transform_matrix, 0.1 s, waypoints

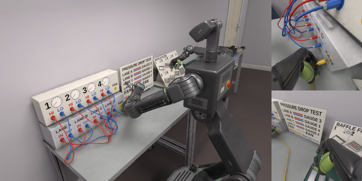R 480 -397 203, -9 50 -86, 98 18 0, 4, tips 18 33 106, 18 61 108, 6 43 74, -10 40 66, -22 39 59. L 570 146 28, 47 -22 -86, 1 -97 25, 0, tips 17 -39 106, 19 -56 108, 7 -46 62, -10 -43 55, -22 -42 51. Base. Camera -333 972 738, 62 -66 -42, -74 -66 -6
right matrix: -0.154 0.984 -0.090 0.480 0.847 0.178 0.501 -0.397 0.509 0.001 -0.861 0.203; gripper: 0.004; thumb: 0.018 0.033 0.106; index: 0.018 0.061 0.108; middle: 0.006 0.043 0.074; ring: -0.010 0.040 0.066; little: -0.022 0.039 0.059
left matrix: 0.883 0.009 0.469 0.570 0.127 -0.967 -0.220 0.146 0.451 0.254 -0.856 0.028; gripper: 0.000; thumb: 0.017 -0.039 0.106; index: 0.019 -0.056 0.108; middle: 0.007 -0.046 0.062; ring: -0.010 -0.043 0.055; little: -0.022 -0.042 0.051
base: 0.000 0.000 0.000

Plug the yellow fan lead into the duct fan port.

right matrix: -0.154 0.984 -0.090 0.480 0.847 0.178 0.501 -0.397 0.509 0.001 -0.861 0.202; middle: 0.007 0.044 0.074; little: -0.021 0.039 0.059
left matrix: 0.883 0.009 0.470 0.572 0.127 -0.967 -0.220 0.145 0.453 0.254 -0.855 0.031; thumb: 0.019 -0.050 0.099; index: 0.021 -0.044 0.101; middle: 0.007 -0.045 0.063; ring: -0.010 -0.044 0.055; little: -0.021 -0.041 0.051
base: 0.000 0.000 -0.001
